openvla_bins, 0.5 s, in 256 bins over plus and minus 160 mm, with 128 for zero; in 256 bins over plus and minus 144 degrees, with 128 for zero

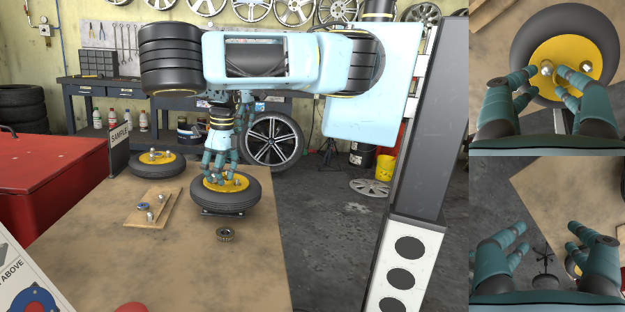R 23 -109 1073, -5 94 33, -49 26 -83, 58, tips 18 -37 131, 19 37 131, -19 37 131, -19 -37 131. L -38 54 801, -5 94 34, 51 -27 81, 25, tips 19 21 131, 19 -21 131, -19 -20 131, -19 21 131. Base. Camera 426, 5 -94 -34

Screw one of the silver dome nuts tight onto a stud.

128 128 128 128 128 128 133 128 128 128 128 128 128 128 128 128 128 128 128 125 123 142 131 76 109 58 128 128 128 128 128 128 128 128 128 128 128 128 128 128 128
